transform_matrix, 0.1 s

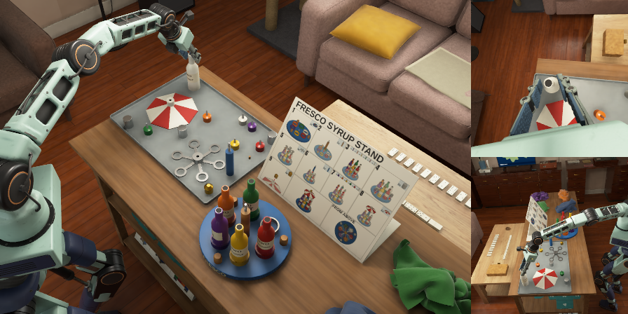R 563 645 157, 33 38 -86, 75 -66 0, 39. Base. Camera 376 -715 1184, 16 63 -76, 97 -26 -1
matrix: 0.572 0.750 0.332 0.563 0.648 -0.661 0.378 0.645 0.503 -0.001 -0.864 0.157; gripper: 0.039
base: 0.000 0.000 0.000

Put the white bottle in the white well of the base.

matrix: 0.572 0.750 0.332 0.563 0.648 -0.661 0.379 0.645 0.504 -0.002 -0.864 0.157; gripper: 0.000
